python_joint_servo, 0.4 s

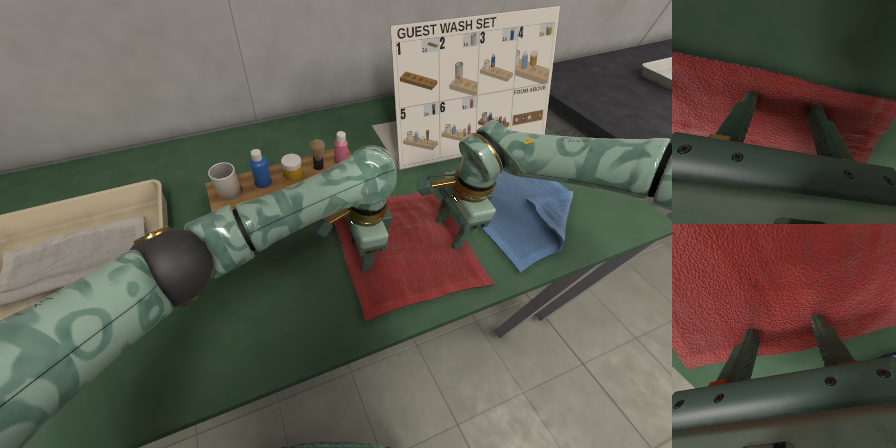R joints 90 38 -106 81 -116 80 -82, 541 -241 815, 0 0 -100, 97 25 0, 60. L joints 64 -4 -69 67 89 -117 26, 488 -50 815, 0 0 -100, 97 25 0, 60. Torso joints 303. Base. Head 0 52. Camera 153 0 1331, 62 0 -79, 0 -100 0
right.servo_j([1.569, 0.655, -1.854, 1.412, -2.031, 1.399, -1.432])
right.gripper.move(0.060)
left.servo_j([1.125, -0.061, -1.205, 1.175, 1.550, -2.037, 0.451])
left.gripper.move(0.060)
torso.move(0.303)
base.move(0.000, 0.000, 0.000)
head.move(0.000, 0.908)

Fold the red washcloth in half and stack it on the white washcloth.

right.servo_j([1.566, 0.651, -1.855, 1.405, -2.028, 1.400, -1.435])
right.gripper.move(0.041)
left.servo_j([1.120, -0.057, -1.207, 1.182, 1.544, -2.031, 0.451])
left.gripper.move(0.040)
torso.move(0.302)
head.move(-0.002, 0.908)
